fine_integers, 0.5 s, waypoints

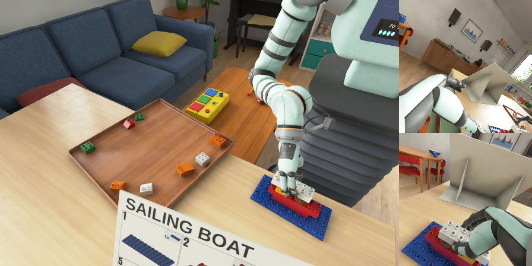R 384 -89 84, 2 45 -89, 100 -7 -1, 26, tips 14 20 104, 18 58 105, 4 59 105. L 361 279 153, 10 -98 -16, -99 -11 5, 81, tips 13 10 103, 18 -89 104, 3 -89 105. Base. Camera 754 -138 549, -61 -38 -70, -53 85 0
38396,-8946,8368,-20332,-18896,-4761,2562,1427,2029,10430,1810,5817,10528,447,5884,10512,36138,27890,15251,14275,-12275,11697,8060,1270,1026,10333,1783,-8897,10428,340,-8946,10526,0,0,0

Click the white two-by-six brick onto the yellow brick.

38319,-8889,7033,-20250,-18756,-5027,1099,1807,4922,9329,1735,3896,9917,435,4987,10211,36058,27896,15282,14279,-12289,11699,8060,1268,1025,10334,1784,-8896,10429,340,-8945,10527,3,-12,3
